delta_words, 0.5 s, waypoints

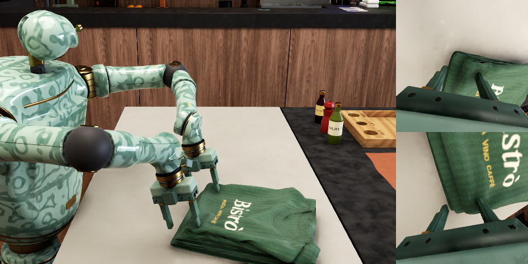R -36 664 1053, 24 97 -6, 93 -24 -26, 66. L 23 666 1244, 24 97 -6, 93 -25 -26, 66. Base. Camera 728, 0 36 93, 100 0 0

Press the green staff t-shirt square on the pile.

R left 1 up 28 tipaway 1 tipleft 4 open 6 L left 2 up 28 tipaway 1 tipleft 4 open 6 B500500500
